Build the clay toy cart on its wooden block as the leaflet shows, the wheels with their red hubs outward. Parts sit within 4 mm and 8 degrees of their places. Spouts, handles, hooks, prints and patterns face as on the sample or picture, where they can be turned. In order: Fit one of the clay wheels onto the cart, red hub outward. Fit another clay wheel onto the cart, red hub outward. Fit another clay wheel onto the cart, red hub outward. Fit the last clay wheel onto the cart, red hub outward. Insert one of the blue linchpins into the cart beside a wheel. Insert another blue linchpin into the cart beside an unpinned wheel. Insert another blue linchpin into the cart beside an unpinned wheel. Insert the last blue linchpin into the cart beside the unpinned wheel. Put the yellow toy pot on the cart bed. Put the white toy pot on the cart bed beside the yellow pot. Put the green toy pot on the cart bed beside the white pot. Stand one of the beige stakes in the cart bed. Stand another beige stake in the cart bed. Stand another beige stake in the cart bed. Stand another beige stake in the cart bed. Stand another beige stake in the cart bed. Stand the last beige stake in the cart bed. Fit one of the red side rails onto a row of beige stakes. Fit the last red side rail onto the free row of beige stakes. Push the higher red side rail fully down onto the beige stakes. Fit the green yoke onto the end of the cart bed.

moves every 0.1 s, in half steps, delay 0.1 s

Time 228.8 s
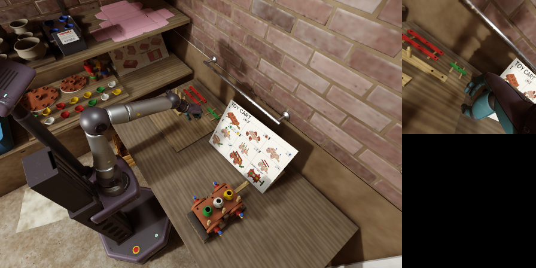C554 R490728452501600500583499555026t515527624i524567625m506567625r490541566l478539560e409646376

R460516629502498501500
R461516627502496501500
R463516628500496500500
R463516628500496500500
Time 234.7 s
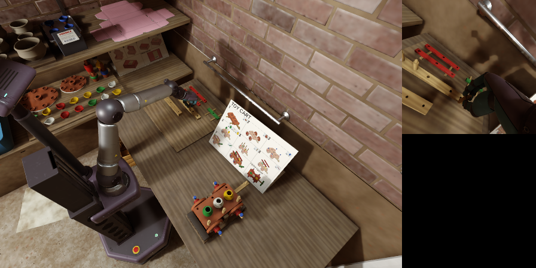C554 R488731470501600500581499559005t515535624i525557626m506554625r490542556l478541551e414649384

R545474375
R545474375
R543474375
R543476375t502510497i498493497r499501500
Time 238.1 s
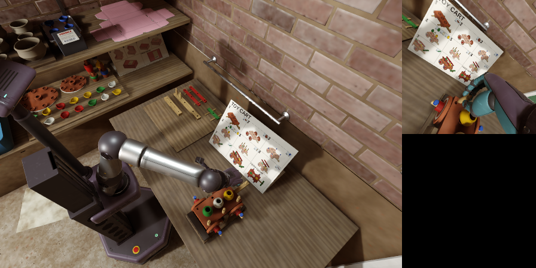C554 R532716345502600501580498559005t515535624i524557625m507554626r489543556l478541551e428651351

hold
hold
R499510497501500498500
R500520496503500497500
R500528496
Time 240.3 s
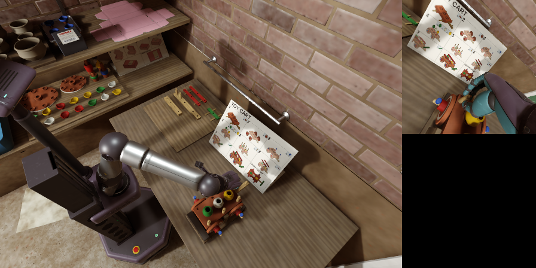C554 R532723345503600503580496559013t515531624i524561625m507558625r489543556l478541551e429651350

Rt500493500i500508500m500512500r500498506l500499503
Rt500497500i500505500m500507500r500499504l501498506
Rl501499504
Rr500500502l500500503
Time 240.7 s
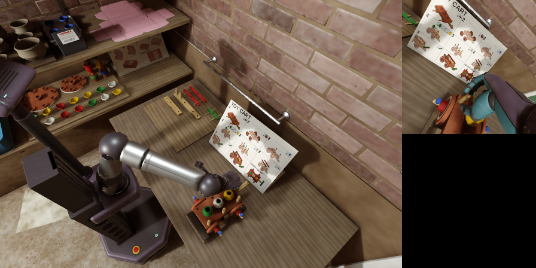C554 R532723345503600503580496559027t515526624i524568625m507568625r490541561l478540556e429651350

R498496499l500500502
R498480499
R498458499r500500502
R497438501l501500501
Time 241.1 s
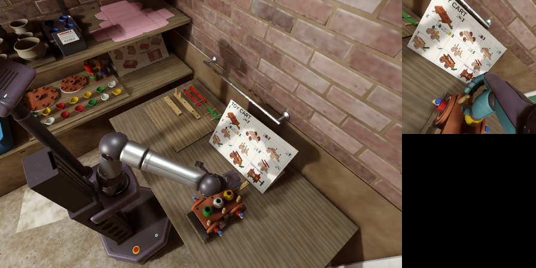C554 R533720345503600503580496559026t515526624i524568625m507567625r490541563l478540558e429651350

R496430505r500500502
R486442531500498500500r500500502
R473462560l500499501
R460488594500496500500
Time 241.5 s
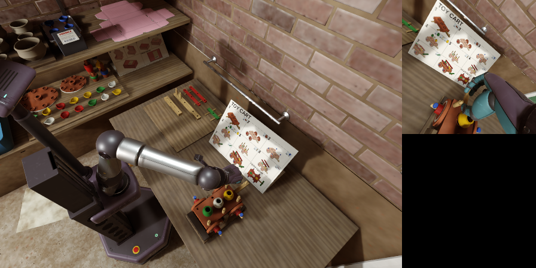C554 R531711349503600503580496560026t515526624i524568625m507567625r490541565l479539559e425649352

R455504611r500499501
R452514621499496502500
R452516623
R452518623499496502500
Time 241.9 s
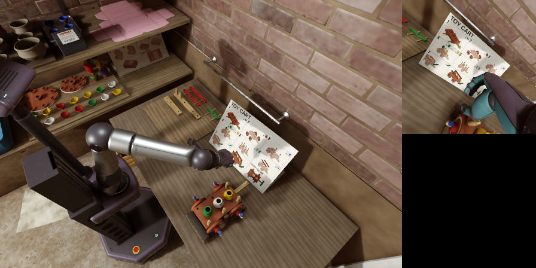C554 R523712370503600502579497561026t515526624i524568625m507567625r490540566l478539560e416646357

R451518620
R451518620500496500500
R451518620
R450518622500496500500
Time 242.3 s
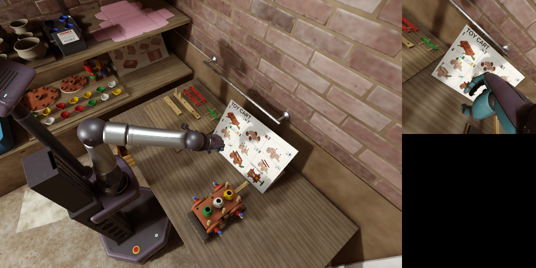C554 R515716391502600502578497563026t515526624i524568625m507567625r490540566l478539560e409645361

R450518622
R452518621500496500500
R452516621500496500500
R453516619
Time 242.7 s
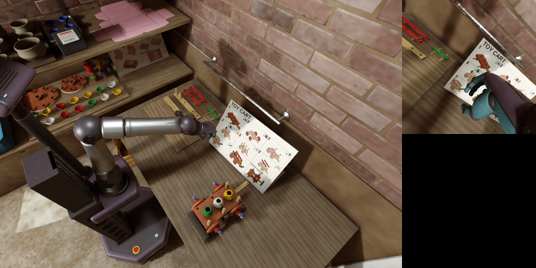C554 R507719413502600502576497565026t515526624i524568625m507567625r490540566l478539560e407644363

R451516620500496500500
R451518620
R451518620500496500500
R452518621499496502500
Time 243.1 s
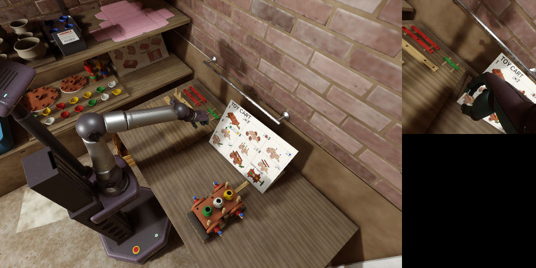C554 R498722434502600501575498566026t515526624i524568625m507567625r490540566l478539560e408645367

R452516621
R452518621500496500500
R452518621
R451518618500496500500
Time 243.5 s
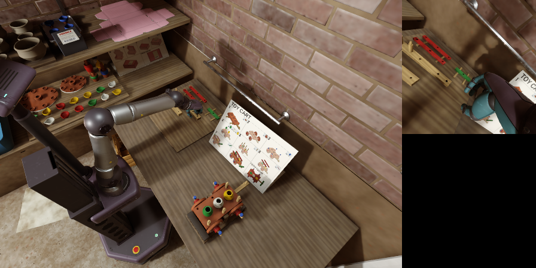C554 R490726456501600501573499568026t515526624i524568625m507567625r490540566l478539560e412646375

R451516618
R451516618
R452518621500496500500
R453518619
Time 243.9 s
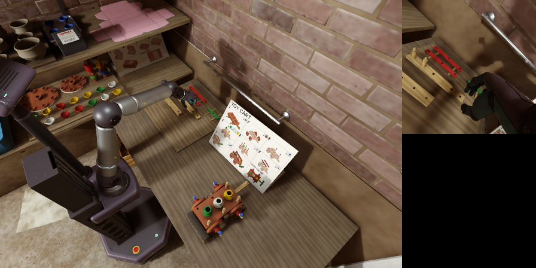C554 R482729478501600500572499569026t515526624i524568625m507567625r490540566l478539560e415650387

R453518619500496500500
R451516618502496501500
R451516618
R454516617502496501500
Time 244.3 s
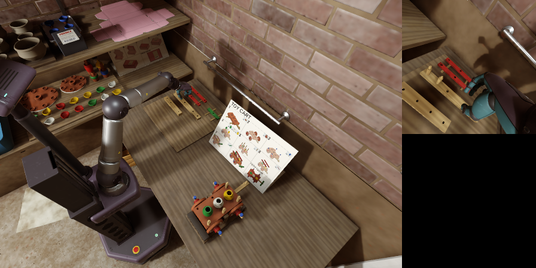C554 R474732499500600500571500571026t515526624i524568625m507567625r490540566l478539560e417657401

R455520611
R468534582500498500500
R478546549500498500500
R491554520
